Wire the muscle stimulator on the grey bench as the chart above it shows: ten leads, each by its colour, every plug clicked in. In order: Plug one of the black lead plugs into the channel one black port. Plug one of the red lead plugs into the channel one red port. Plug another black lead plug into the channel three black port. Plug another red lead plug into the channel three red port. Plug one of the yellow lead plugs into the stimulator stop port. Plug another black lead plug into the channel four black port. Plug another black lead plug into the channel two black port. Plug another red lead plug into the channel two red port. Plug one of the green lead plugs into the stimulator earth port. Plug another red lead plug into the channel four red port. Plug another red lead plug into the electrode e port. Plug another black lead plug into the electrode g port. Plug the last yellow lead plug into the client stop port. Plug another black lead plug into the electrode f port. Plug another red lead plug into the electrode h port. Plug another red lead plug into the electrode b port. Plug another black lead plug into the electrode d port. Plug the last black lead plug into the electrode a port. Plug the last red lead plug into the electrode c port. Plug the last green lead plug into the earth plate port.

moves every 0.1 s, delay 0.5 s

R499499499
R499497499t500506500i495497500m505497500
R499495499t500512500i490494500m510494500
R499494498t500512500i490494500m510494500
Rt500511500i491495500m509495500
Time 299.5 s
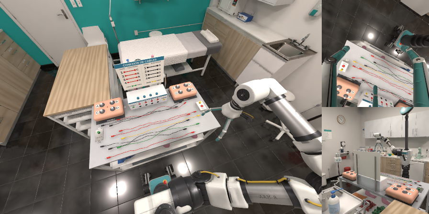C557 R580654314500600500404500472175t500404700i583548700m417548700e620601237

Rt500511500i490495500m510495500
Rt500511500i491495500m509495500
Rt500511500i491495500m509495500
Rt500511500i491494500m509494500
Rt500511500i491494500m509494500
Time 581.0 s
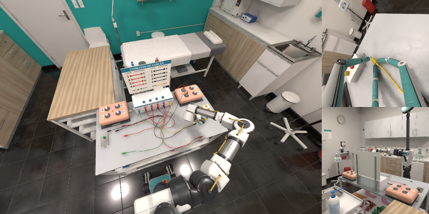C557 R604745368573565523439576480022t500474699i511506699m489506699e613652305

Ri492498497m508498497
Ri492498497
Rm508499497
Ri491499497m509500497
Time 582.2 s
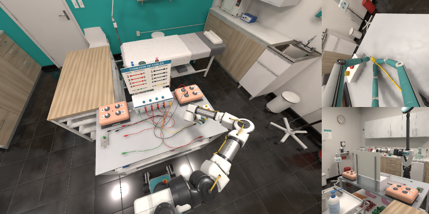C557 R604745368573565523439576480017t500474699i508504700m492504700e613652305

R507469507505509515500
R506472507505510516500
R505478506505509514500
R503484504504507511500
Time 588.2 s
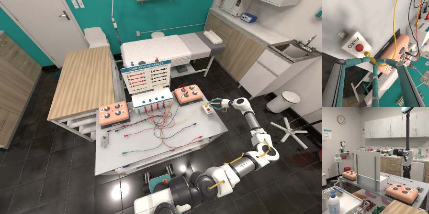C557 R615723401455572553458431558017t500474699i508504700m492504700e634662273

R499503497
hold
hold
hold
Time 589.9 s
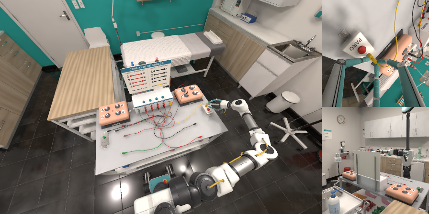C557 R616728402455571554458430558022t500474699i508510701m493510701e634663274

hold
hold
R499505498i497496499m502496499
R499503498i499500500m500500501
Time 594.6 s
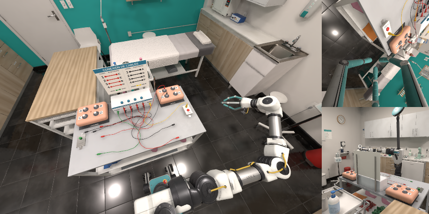C557 R631693381456572553457431558026t500481699i517510700m483510700e638663258

R481489502508494500500
R476485503510492500500
R471482503513491501500
R466479503515490501500
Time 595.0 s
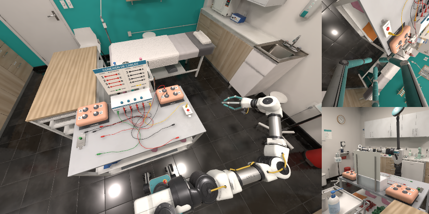C557 R630692382455571554457430557026t500481699i517510700m483510700e638663258

R462476502517489501500e502501489
R458472500519488502500e502499488
R454470498521488502500e501498487
R452466496522488503500e502501486
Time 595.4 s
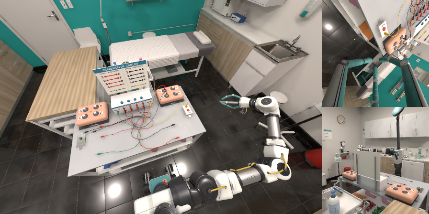C557 R623688383450565557453424545026t500481699i517510700m483510700e638663256

R449464493523489504500e502502484
R448463491523490505500e502502483
R448462487524491506500e501500482
R449461484524493506500e501501481
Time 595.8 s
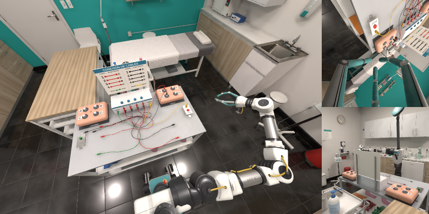C557 R609679384442552562449417522026t500481699i517510700m483510700e639663252

R451462483523495506500e501501480
R453464483522498506500e501500479
R457468486521502506500e500498481
R464475495519507503500e500496485
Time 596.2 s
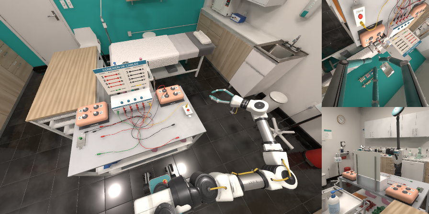C557 R592666382432533566452412494026t500481699i517510700m483510700e640663246

R476485509517513498500e500498494
R489496525514518492500e500499506
R502506539511521486500e500499518
R512516549508524481500e498499528
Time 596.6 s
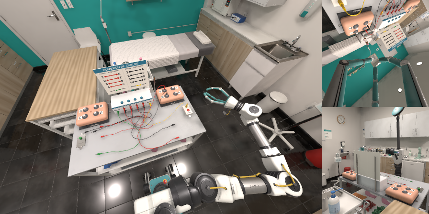C557 R576653378428511569458414470026t500481699i517510700m483510700e640663240

R519523556504526476500e498499536
R524530557501526471500e496500542
R527536555497526467500e494500546
R529540550494525464500e491501548
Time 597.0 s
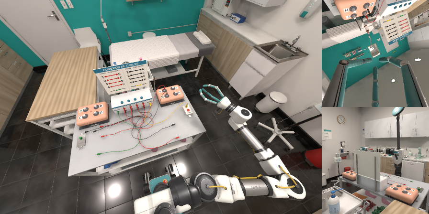C557 R572650386441502581448423464026t500481699i517510700m483510700e640662241

R528543542490523462500
R525546534486521461500
R520548524481518461500
R511548515477515462500
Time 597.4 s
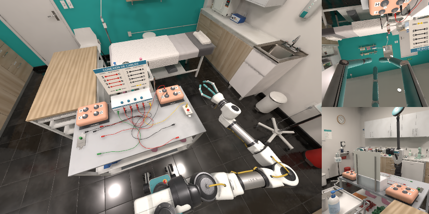C557 R581661405468512594420444480026t500481699i517510700m483510700e639661253

R498546505473511464500e477501556
R479540495470507468500e472497558
R455529485468502473500e467489560
R433515475469498478500e462481560
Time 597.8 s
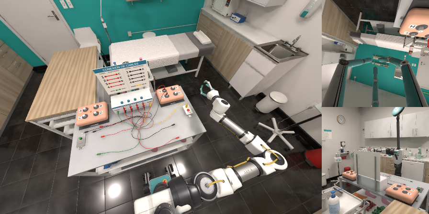C557 R592677417500532595402482506026t500481699i517510700m483510700e635661269

R420502467471495483500e460471555
R414491461474494486500e456461551
R414487456477494488500e453456547
R417488454479494488500
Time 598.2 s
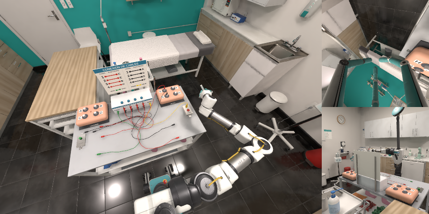C557 R589694417524556580403522513026t500481699i517510700m483510700e627661286

R423493453481495488500
R429497455483496489500e446456531
R435501456485497490500e446453525
R442503458487498490500e445456521
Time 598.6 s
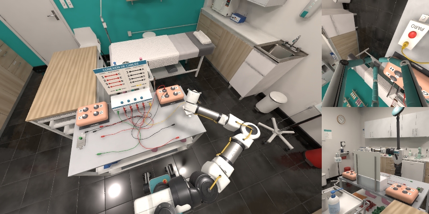C557 R563696405530572562409540498026t500481699i517510700m483510700e613650304

R448506458489499490500e447466518
R454508459490500490500e447473516
R460507460491501490500e449477513
R465505461492501490500e450477509
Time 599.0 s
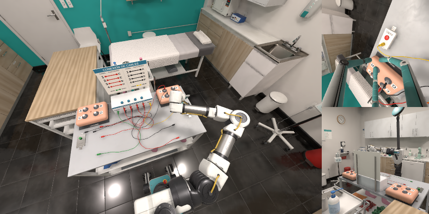C557 R540695388537579549415550484026t500481699i517510700m483510700e596636315

R471504462494501489500e452478506
R475503464495501489500e456481504
R480502466496501489500e459484502
R483501469496502490500e463487501
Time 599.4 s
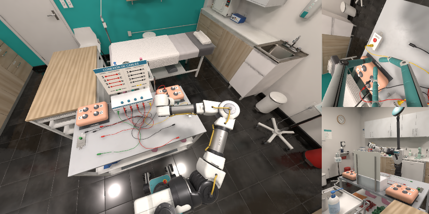C557 R525698375546579540421557477026t500481699i517510700m483510700e579626321

R486500471497502491500e466487499
R489500474498502491500e469490499
R491499477499502492500e472491498
R492499480499501493500e476493498
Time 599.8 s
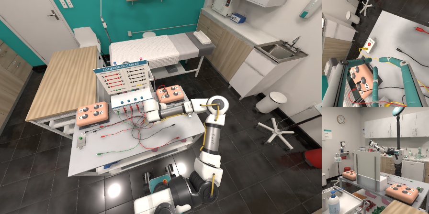C557 R517699363556575535429565474026t500481699i517510700m483510700e563619323

R494498483499501494500e480495498
R496498485499501495500e484496498
R497498488499501496500e488498499
R498498491500501497500e491498499
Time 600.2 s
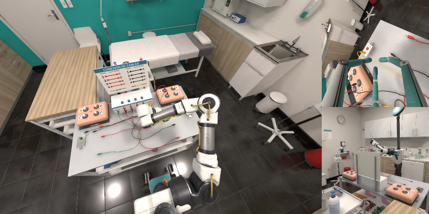C557 R514699354564569532436572474026t500481699i517510700m483510700e552614322

hold
hold
R499499498
hold
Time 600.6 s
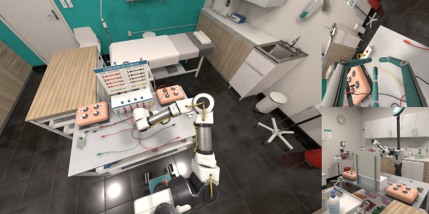C557 R513698349569566531440575474026t500481699i517510700m483510700e546612321

hold
hold
hold
hold
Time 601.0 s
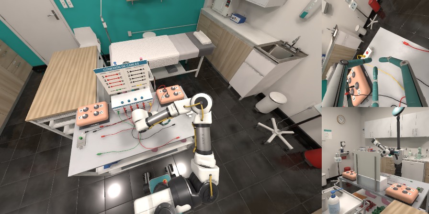C557 R513698348570565531441576474026t500481699i517510700m483510700e545612321

R499500499
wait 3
R500507498e495499499
R500518498e489497498
R501535498500500499500e485508504
R501551498e484521511
R501563499e484534517
R501568499e484539518
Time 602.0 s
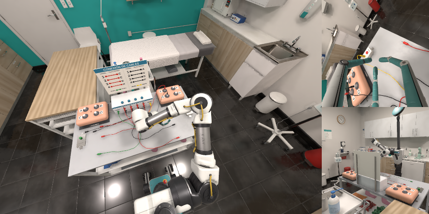C557 R513699348570565531441576474026t500481699i517510700m483510700e545612321

R501563498500500500500
R501555498
R500541498
R500528498
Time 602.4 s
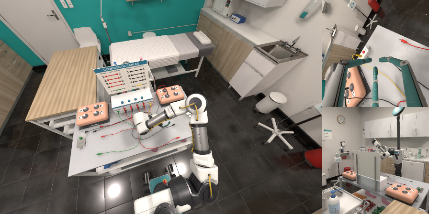C557 R513714348571564530441577474026t500481699i517510700m483510700e539616323

R500515498
hold
hold
hold
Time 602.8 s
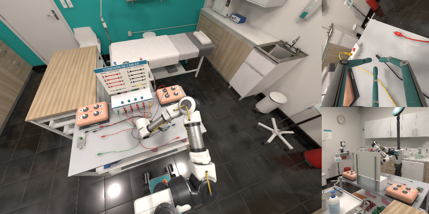C557 R514733348571564530442577474026t500481699i517510700m483510700e534628328

hold
Rt500495500i496497500m504498500
hold
Rt500495500i495497500m504498500
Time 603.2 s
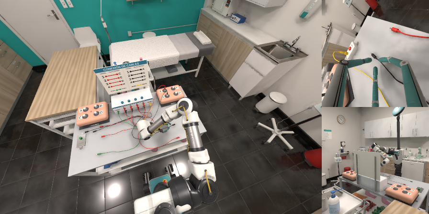C557 R514737348571564530441577474026t500481699i517510700m483510700e533631329

Rt500497500m503498500
hold
hold
hold
hold
